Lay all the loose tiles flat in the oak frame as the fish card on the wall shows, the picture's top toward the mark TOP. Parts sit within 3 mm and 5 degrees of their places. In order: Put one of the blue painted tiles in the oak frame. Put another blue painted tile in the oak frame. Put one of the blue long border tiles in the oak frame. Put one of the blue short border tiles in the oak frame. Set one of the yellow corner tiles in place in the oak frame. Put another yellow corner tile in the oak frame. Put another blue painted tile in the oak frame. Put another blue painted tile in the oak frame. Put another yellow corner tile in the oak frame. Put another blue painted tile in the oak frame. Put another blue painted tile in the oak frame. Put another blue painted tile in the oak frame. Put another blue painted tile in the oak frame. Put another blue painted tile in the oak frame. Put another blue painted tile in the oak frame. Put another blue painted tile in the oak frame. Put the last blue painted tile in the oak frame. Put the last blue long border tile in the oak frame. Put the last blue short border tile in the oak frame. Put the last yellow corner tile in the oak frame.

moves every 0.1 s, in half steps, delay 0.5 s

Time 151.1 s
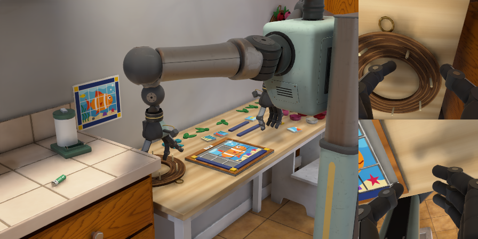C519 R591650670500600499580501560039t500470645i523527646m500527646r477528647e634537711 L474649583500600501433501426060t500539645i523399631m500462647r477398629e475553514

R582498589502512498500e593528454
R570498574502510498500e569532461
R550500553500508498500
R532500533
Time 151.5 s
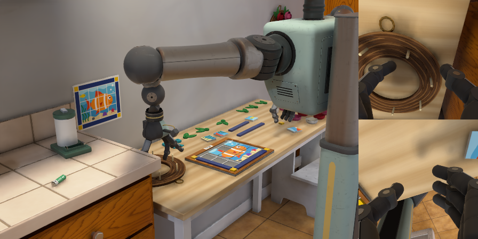C519 R608650689499600499585501552039t500470645i523527646m500527646r477528647e671545708 L474649583500600501433501426060t500539645i523399631m500462647r477398629e475553514

R515498515502502500500
hold
hold
hold
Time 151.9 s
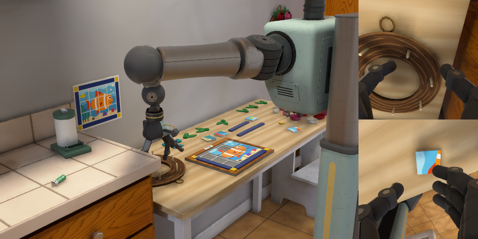C519 R626650708500600500590500544039t500470645i523527646m500527646r477528647e693553698 L474649583500600501433501426060t500539645i523399631m500462647r477398629e475553514

hold
hold
hold
R498498498
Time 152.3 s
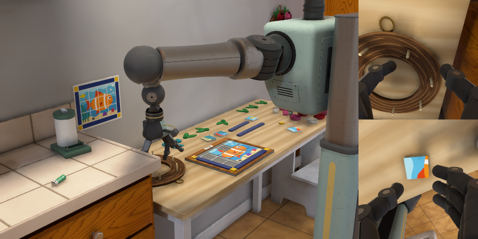C519 R631650713500600500591500542039t500470645i523527646m500527646r477528647e697555695 L474649583500600501433501426060t500539645i523399631m500462647r477398629e475553514

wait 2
R500500498
hold
R502506498
R502520498
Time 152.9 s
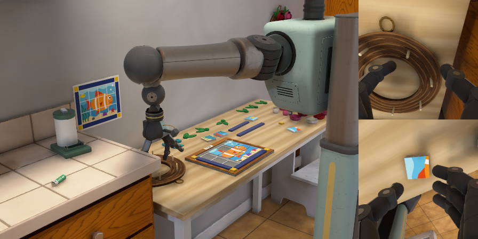C519 R630650712500600500591500542039t500470645i523527646m500527646r477528647e697554696 L474649583500600501433501426060t500539645i523399631m500462647r477398629e475553514

R503538496500498500500
R503550496
R503556496500498500500e485514513
R500554498e483518511 Le498504502
R500544498e484516509
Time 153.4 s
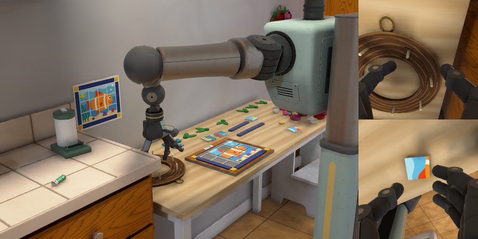C519 R630651712500600500591500542039t500470645i523527646m500527646r477528647e696554696 L474649583500600501433501426060t500539645i523399631m500462647r477398629e475553514

R502530498500500500500e489510506
R502516498
R500506498
hold
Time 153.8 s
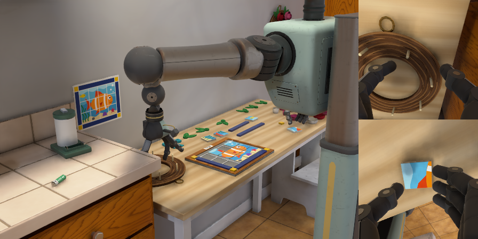C519 R630663712500600500590500543039t500470645i523527646m500527646r477528647e694556698 L474649583500600501433501426060t500539645i523399631m500462647r477398629e475553514

hold
Rt500504500
Rt500506500
hold
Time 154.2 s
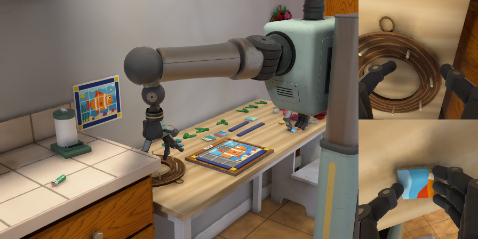C519 R630668712500600500590500543039t500471645i523528646m500528646r477528647e692559699 L474649583500600501433501426060t500539645i523399631m500462647r477398629e475553514

Rt500506500
Rt500506499
Rt500507499
hold
Rt500505500
Rt500505500
Rt500501500
Rt500506498i500497500m500497500r500496499
Rt500507498r500495499
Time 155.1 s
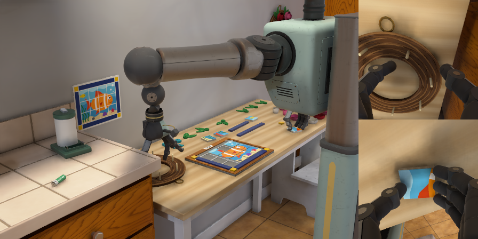C519 R630668712500600500590500543035t500476645i523528647m500528646r477529647e692559699 L474649583500600501433501426060t500539645i523399631m500462647r477398629e475553514

Rt500508497i500496499m500496499
Rr500495499
Rt500509497i500496499m500496499
Rt500510496i500496499r500496499
hold
Rt500512496i500495499m500496499r500495499
hold
R504498499
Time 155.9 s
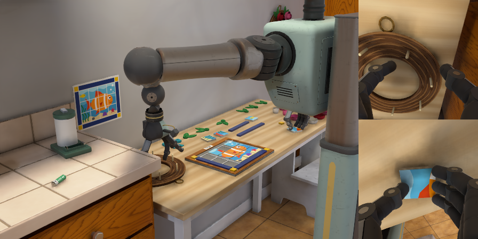C519 R630668712500600500590500543031t500478645i523526646m500526646r477527646e692559699 L474649583500600501433501426060t500539645i523399631m500462647r477398629e475553514

R504488499
R499472496
R491458492500504500500
R477454483500510500500
R454458468500518500500
R428470454500528500500
R406486442500536500500
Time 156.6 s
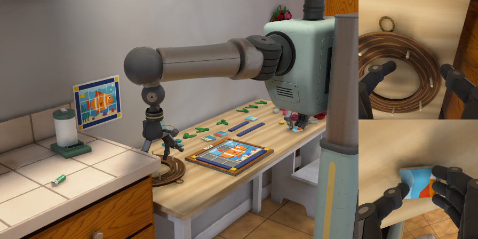C519 R630667712500600500590500543030t500479645i523527646m500527646r477527646e692559699 L474649583500600501433501426060t500539645i523399631m500462647r477398629e475553514

R393496433500540500500e381486553
R388498428498542500500e361486549
R392498429498542500500
R389498426500544502500
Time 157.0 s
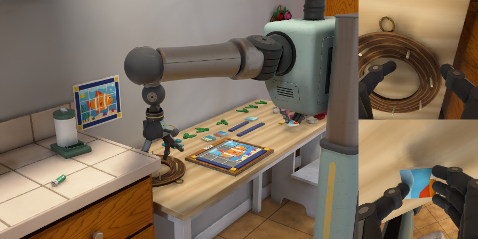C519 R623658707500600500594500534030t500479645i523527646m500527646r477527646e690557700 L475649583500600501433501426060t500539645i523399631m500462647r477398629e475553514

R390498428500544502500
R388498428500544500500e355508498
R390498428498542500500e358500485
R390498428500542502500e361488471
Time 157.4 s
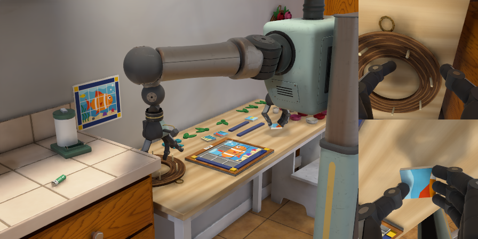C519 R603657695501600500600499509030t500479645i523527646m500527646r477527646e667554711 L474649583500600501433501426060t500539645i523399631m500462647r477398629e475553514

R390498430500544502500e367494460
R395500433500542500500e380506457
R408506440500536502500e401516455
R426518452500530502500
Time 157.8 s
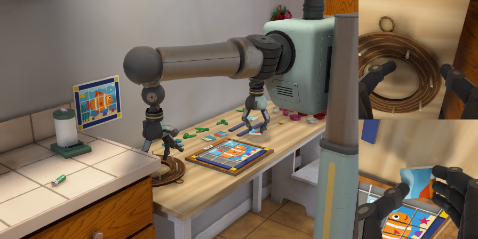C519 R575657678501600500596499473030t500479645i523527646m500527646r477527646e635556713 L474649583500600501433501426060t500539645i523399631m500462647r477398629e475553514

R453522470500520502500
R477522485500510502500
R493516494
hold
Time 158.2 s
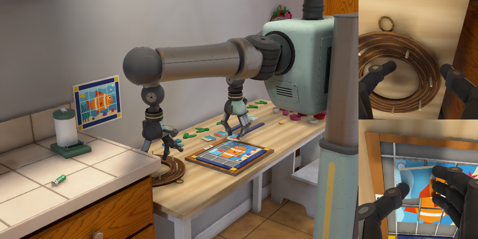C519 R554657665501600500585499448030t500479645i523527646m500527646r477527646e606555705 L474649583500600501433501426060t500539645i523399631m500462647r477398629e475553514

hold
R502498498500500500500
hold
R504500501
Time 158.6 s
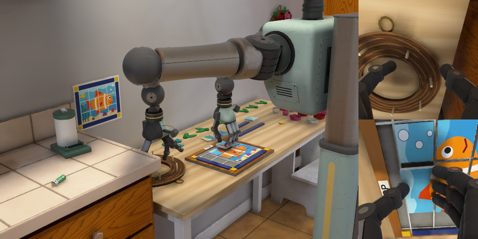C519 R542662657500600500576500435030t500479645i523527646m500527646r477527646e594560698 L474649583500600501433501426060t500539645i523399631m500462647r477398629e475553514

R504504501500502500500
R504508501
R504512501
R502514500500500498500
R502510500
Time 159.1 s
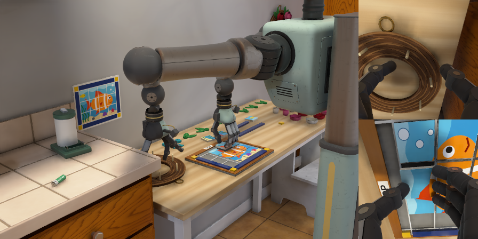C519 R542663657500600500576500434030t500479645i523527646m500527646r477527646e594561698 L474649583500600501433501426060t500539645i523399631m500462647r477398629e475553514

R502506500
hold
hold
Rt500511496m500495499
